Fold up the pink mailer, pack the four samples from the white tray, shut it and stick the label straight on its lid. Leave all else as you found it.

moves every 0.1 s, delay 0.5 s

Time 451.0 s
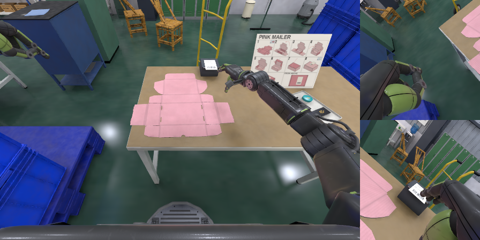C551 R561614410486588545474453584096t515488623i521606624m504606625r487607622l472604602e601582297 L401551339500600500501500400000t533422595i528393624m506460564r490462559l478462554e373550263 E500552

Rt500508502m500497500r500497500l500498501 L517530520500507500500
Rt500521503i500489503m500492500r500496500l500497502 L521536524500508500500
R500499499500501500500t499500500i500498501m500501500 L522539526501508500500
Rt500508501i500494501m500498500r500496500l500497502 L522538526501508500500
Rt500491498i500502499m500498500 L521538525501508500500
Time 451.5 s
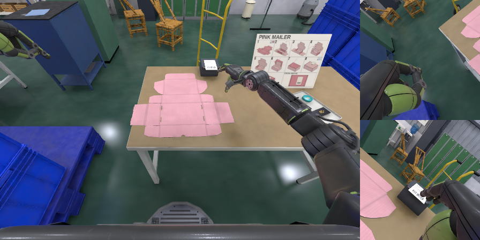C551 R561614410486588545474453584096t515489624i521605625m504606625r487606622l472603603e601582297 L402554341500600500499500400000t533422595i528393624m506460564r490462558l478462554e373552264 E500552

Rt501504500i500499500r500496500l500497501 L521538525501508500500
Rt500495498i500502499m500497500r500497500 L522538525500508500500
Rt500504500i500498500r500496500l500497501 L522539526500509500500
R501500499t500518501i500490501m500494500r500497500 L521538526501508500500
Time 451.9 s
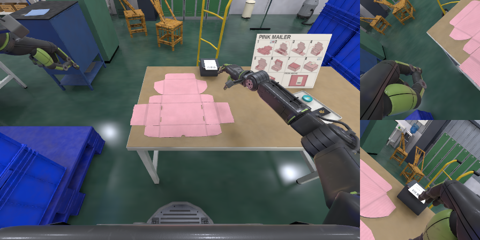C551 R561614410487588545474453585079t515504627i521596627m504601626r488602622l472601604e601582297 L410568350500600499489499401000t533422595i528393624m506460564r490462558l478462554e375556268 E500552

R501501499t500501499i500499499m500496500r500496500l500497502 L521538526501508500500
R500502499i500501499m500496500r500497500 L522538526501508500500
R500503500t500492498i500502499m500495500r500496500l501496502 L522538526501508500500e522515521
R500505501t500498499i500498499r500497500 L520539526501508500500e524514521
